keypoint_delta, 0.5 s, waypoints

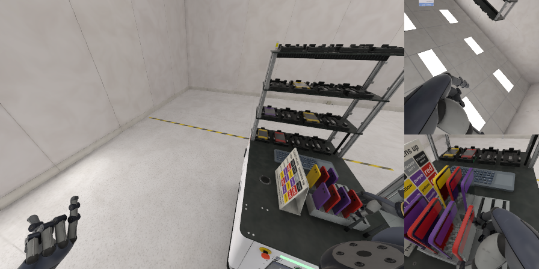R 639 594 308, -60 79 8, 34 16 93, 47, tips 15 7 125, 15 94 126, 7 43 73, -10 40 65, -21 39 59. L -351 329 161, -39 -55 74, -90 39 -19, 72, tips 15 12 123, 15 -106 123, 6 -44 74, -10 -41 66, -22 -39 59. Base. Head -20 34. Camera 680, 0 57 82, 100 0 0

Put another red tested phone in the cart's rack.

R500500499506503517495497489t502523498i502470498m500500493r500500494l501501495 L500500500504498502496502500i500500500m500499499r500500500l500500500 B500500500
